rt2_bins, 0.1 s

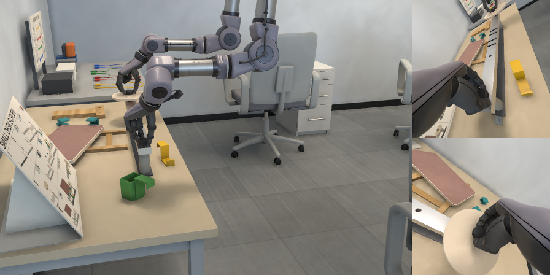R 484 -260 893, 0 2 -100, 100 -1 0, 25, tips 13 27 124, 22 66 125, 5 67 125, -12 43 56, -28 40 51. L 439 275 865, -1 -1 -100, -58 81 -1, 22, tips 18 -29 124, 22 -65 125, 5 -67 125, -12 -43 56, -28 -40 51. Base. Camera 452 1587 1336, -15 -93 -34, -99 16 -1

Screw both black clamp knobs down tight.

0 128 128 128 128 127 124 230 128 128 128 128 128 128 128 128 128 128 128 128 128 128 128 128 128 128 128 128 128 237 128 128 128 128 128 128 128 128 128 128 128 128 128 128 128 128 128 128
